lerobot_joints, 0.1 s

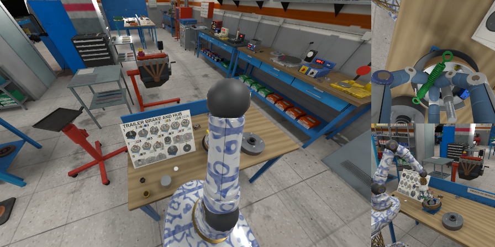R joints 8 22 -26 123 15 39 -40, 377 -190 964, -1 1 -100, 100 -8 -1, 8, tips 0 -17 132, 7 6 130, -7 6 130. Torso joints 589. Base. Head -18 46. Camera 16 126 1615, 66 -21 -72, -31 -95 0
{"j1.pos": 8.5, "j2.pos": 22.2, "j3.pos": -25.7, "j4.pos": 123.0, "j5.pos": 15.1, "j6.pos": 38.6, "j7.pos": -39.7, "grip.pos": 6, "thumb_x.pos": 0.0, "thumb_y.pos": -17.5, "thumb_z.pos": 131.9, "index_x.pos": 7.1, "index_y.pos": 6.3, "index_z.pos": 130.2, "middle_x.pos": -7.4, "middle_y.pos": 6.2, "middle_z.pos": 129.7, "t1.pos": 589.3, "forward.pos": 0.0, "left.pos": 0.0, "turn_left.pos": 0.0, "pan.pos": -18.0, "tilt.pos": 45.8}

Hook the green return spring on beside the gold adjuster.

{"j1.pos": 14.5, "j2.pos": 28.0, "j3.pos": -23.3, "j4.pos": 116.3, "j5.pos": 16.4, "j6.pos": 39.5, "j7.pos": -47.6, "grip.pos": 0, "thumb_x.pos": 0.0, "thumb_y.pos": -9.9, "thumb_z.pos": 127.4, "index_x.pos": 1.9, "index_y.pos": 0.8, "index_z.pos": 124.9, "middle_x.pos": -2.9, "middle_y.pos": 1.7, "middle_z.pos": 125.5, "t1.pos": 589.3, "forward.pos": 0.0, "left.pos": 0.0, "turn_left.pos": 0.0, "pan.pos": -17.9, "tilt.pos": 45.8}
